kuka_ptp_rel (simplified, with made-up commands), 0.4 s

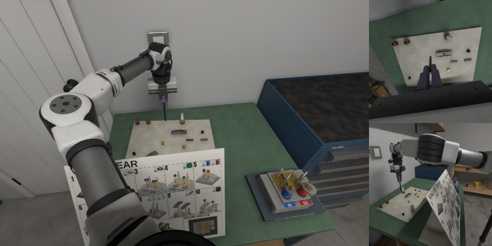R joints -36 101 95 74 -101 -88 -37, 856 -5 180, 1 1 -100, 0 -100 -1, 7. Torso joints 683. Base. Camera 251 -11 658, 71 -10 -70, -13 -99 0

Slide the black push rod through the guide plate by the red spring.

PTP_REL {A1 0.60, A2 1.76, A3 -1.26, A4 13.84, A5 -0.97, A6 1.50, A7 -14.35}
GRIP(4.9)
